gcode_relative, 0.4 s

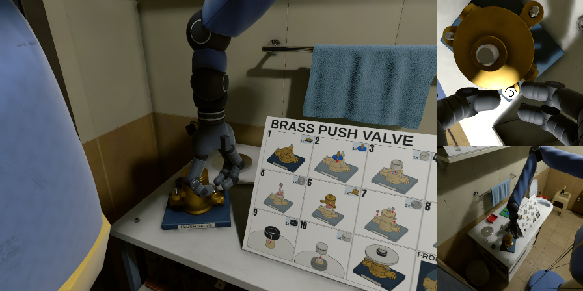R 605 -40 888, -1 0 -100, 90 -43 -1, 21, tips 0 -23 158, 15 21 160, -15 21 160. Camera 69 -281 1276, 84 36 -42, 37 -93 -4

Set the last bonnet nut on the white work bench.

G91 G1 X-0.1 Y0.0 Z-0.9 A0.0 B0.0 C0.0 S11.3
M100 (thumb) 0.0 5.2 -0.1
M100 (index) 0.0 -4.9 0.1
M100 (middle) 0.0 -5.0 0.0
